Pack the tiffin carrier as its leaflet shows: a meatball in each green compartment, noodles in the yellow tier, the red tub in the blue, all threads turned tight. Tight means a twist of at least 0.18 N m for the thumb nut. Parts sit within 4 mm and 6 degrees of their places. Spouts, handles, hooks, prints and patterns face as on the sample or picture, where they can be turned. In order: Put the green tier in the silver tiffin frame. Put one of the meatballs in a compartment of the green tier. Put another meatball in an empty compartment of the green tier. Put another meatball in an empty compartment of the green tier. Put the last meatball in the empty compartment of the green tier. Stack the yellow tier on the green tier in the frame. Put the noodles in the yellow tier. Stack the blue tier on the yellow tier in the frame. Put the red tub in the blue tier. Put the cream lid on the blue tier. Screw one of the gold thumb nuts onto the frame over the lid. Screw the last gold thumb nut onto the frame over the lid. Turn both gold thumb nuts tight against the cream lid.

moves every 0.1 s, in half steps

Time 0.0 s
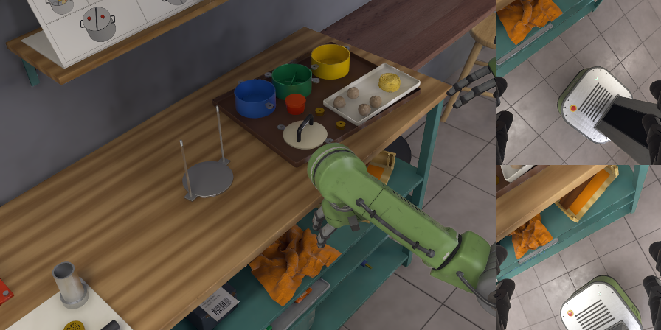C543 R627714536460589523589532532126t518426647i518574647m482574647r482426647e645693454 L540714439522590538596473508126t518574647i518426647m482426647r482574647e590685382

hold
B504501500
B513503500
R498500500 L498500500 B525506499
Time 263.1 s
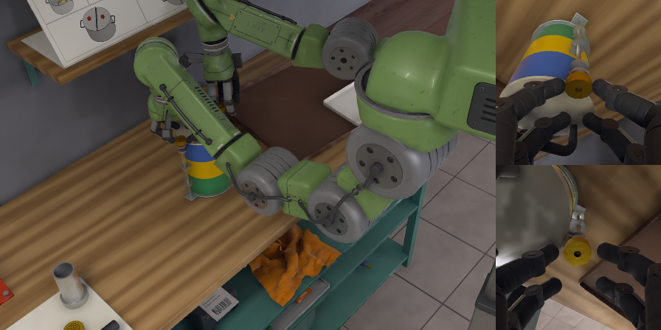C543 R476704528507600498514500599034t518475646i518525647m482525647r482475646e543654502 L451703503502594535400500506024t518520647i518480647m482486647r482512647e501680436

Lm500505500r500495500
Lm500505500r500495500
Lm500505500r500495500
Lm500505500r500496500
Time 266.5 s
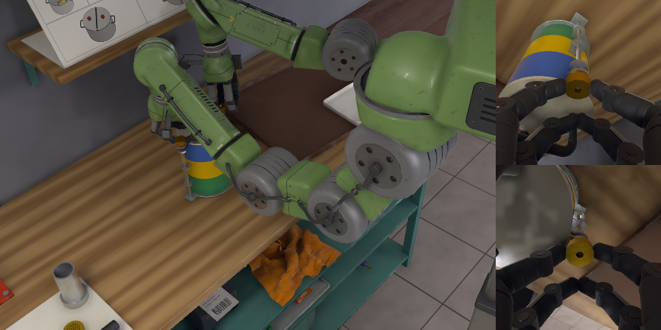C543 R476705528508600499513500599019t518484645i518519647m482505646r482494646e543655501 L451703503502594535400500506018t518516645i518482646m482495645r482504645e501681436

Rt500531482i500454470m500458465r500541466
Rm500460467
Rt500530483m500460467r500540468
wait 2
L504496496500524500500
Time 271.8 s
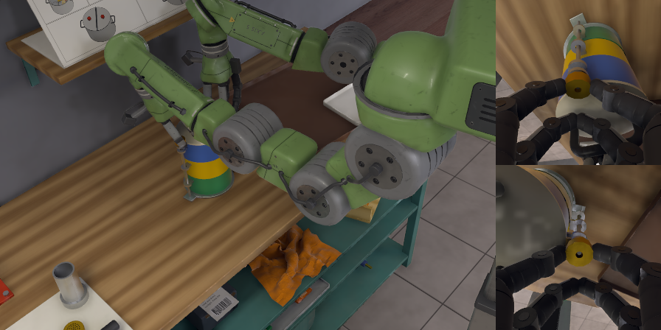C543 R476705526507600497542500591018t518484645i518518646m482505645r482495645e543657501 L454703501531594516455500589018t519516645i518483646m482495645r482504645e493660442

Rt501525487i500463479m500466475r500534476
Rt500528484i500459475m500462471r500537472
Rt500531482i500456472m500460467r500540468
R504498498502504500500
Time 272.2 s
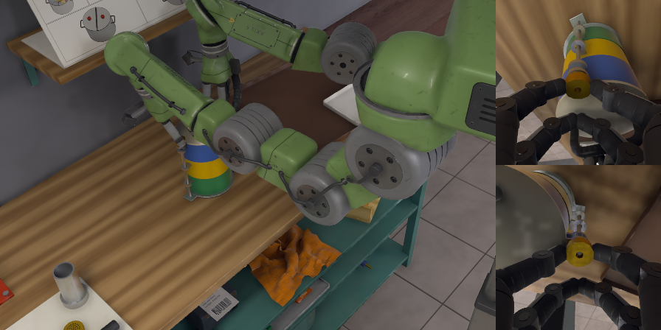C543 R476705526507600497543500590017t518485645i518518646m482504645r482495645e543657501 L454703501531594516455500589018t519516645i518483646m482495645r482504645e493660442

R502498496502524500500
R502498494500540500500
R502498496500532500500
Rt500525487i500462479m500465475r500534476
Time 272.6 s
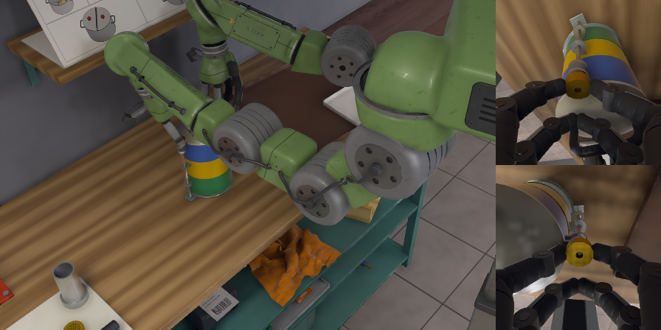C543 R475705526506600496561499579017t518485645i518518646m482504645r482495645e543658501 L454703501531594516455500589018t519516645i518483646m482495645r482504645e493660442

Ri500463480m500466476
Rt500528485i500459476m500463472r500537472 Lt499470484i501545470
R504498498500504500500t500531482i500456472m500460467r500540468 Li501545470
R502498496500524500500 Li501545470
R500498494500542500500e494502504 Li501544470
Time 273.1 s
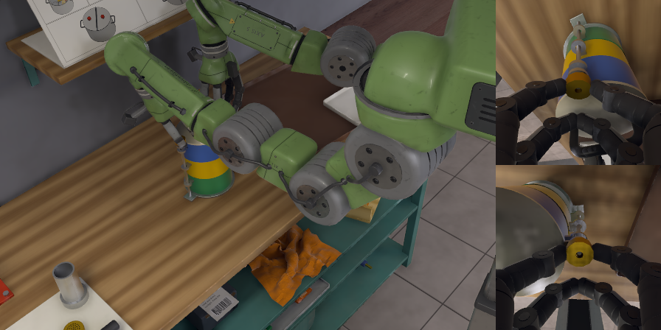C543 R475705525506600495566499575017t518485645i518518646m482504645r482495645e543659501 L454704501531594516455500589018t518516646i518483646m482495645r482504645e493660442

R500498496500532500500t500528484i500459475m500462471r500538471 L504496498t500469483i501544470
Rt500523488i500465481m500468478r500532478
Rt500526486i500461478m500465474r500535474
Rt500529484i500458474m500461470r500539470
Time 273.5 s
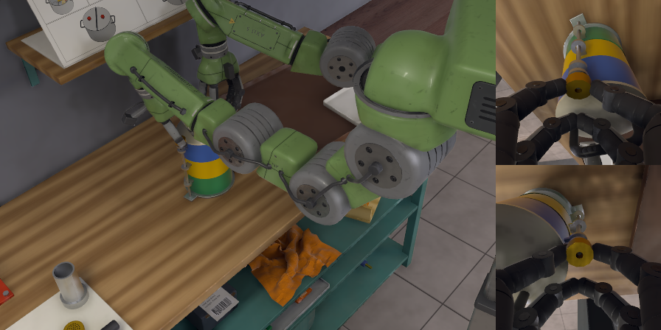C543 R475705525506600494576499565017t518485645i518518646m482504645r482495645e542659501 L454703501531594516455500589018t518516646i518483646m482495645r482504645e493660442

Rt500531482i500456472m500460467r500540468
hold
R504498498t501525487i500462479m500465475r500534476
Rt501519491i500470486m500473483r500527483
Rt501514494i500478491m500480489r500519489
R504498498t500515494i500476490m500478488r500522488
Rt500519492i500471487m500474484r500526484
Rt500514494i500478491m500480489r500520489
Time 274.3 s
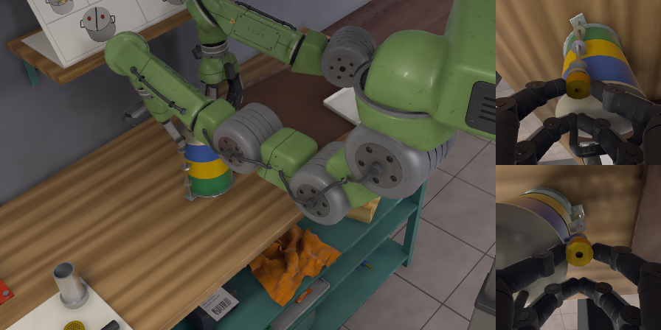C543 R475705525506600494576499565018t518484646i518518646m482505645r482495645e543659501 L454703501531594516455500589018t518516646i518483646m482495645r482504645e493660442

R502498496500514500500
R500498494500536500500e494500502
R498498494500538500500t500515494
R500498496500520500500
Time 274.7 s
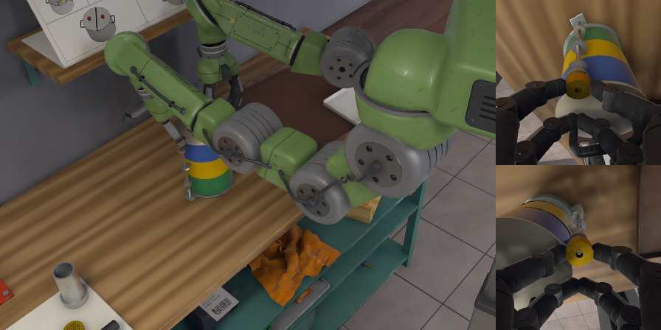C543 R474705524505600493587499549018t518484646i518519646m482505646r482495645e542659501 L454704501531594516455500589018t518516646i518483646m482495645r482504645e493660442

R504498496500506500500
R504498498t500518492i500473488m500475485r500524486
Rt500517493i500476490m500478487r500522488
Rt500515494i500478491m500480489r500520489
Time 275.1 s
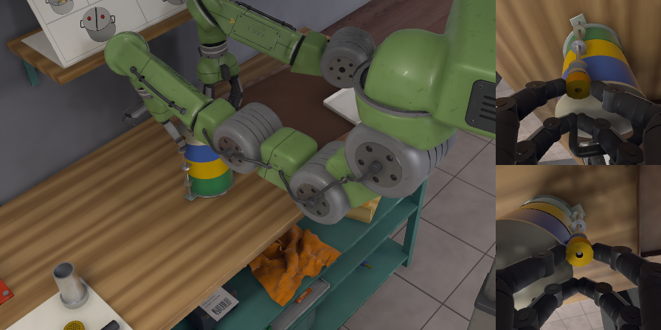C543 R474705524505600493588499548018t518484646i518519646m482505645r482495645e542659501 L454703501531594516455500589018t518516646i518483646m482495645r482504645e493660442

hold
hold
R500498496500524500500
R498498494500542500500
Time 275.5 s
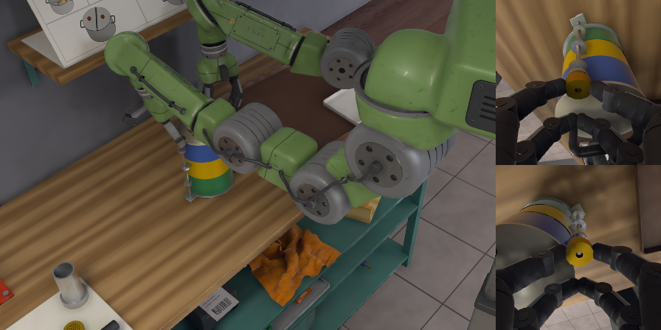C543 R474705524504600493593499538018t518484646i518519646m482505646r482495645e542660501 L454704501531594516455500589018t518516646i518483646m482495645r482504645e493660442

R498498496500532502500
hold
R502498498500504500500t500516493i500475490m500478487r500522488
Rt500515494i500478491m500480489r500520489
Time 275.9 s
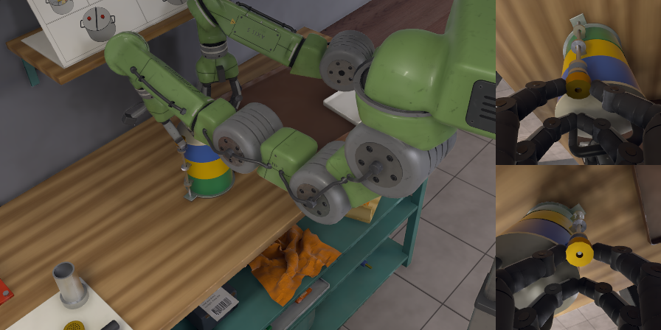C543 R473705524503600493596499528018t518484646i518519647m482505646r482495645e542661501 L454703501531594516455500589018t518516646i518483646m482495645r482504645e493660442

hold
R504498498500502500500
R500498498500522500500e498496500 Le496500502
R498498496502540500500
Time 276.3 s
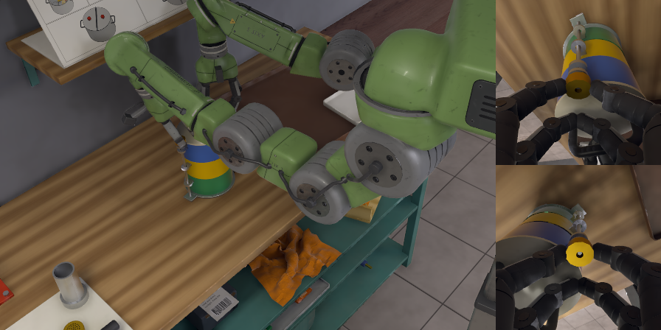C543 R473705524502600492598499518018t518484646i518519647m482505646r482495645e542661501 L454703501531594516455500589018t518516646i518483646m482495645r482504645e493660442

R500498496500532500500
hold
R502498498t501518491i499473488m500475485r500525486
Rt501521489i499469484m500471481r500529482
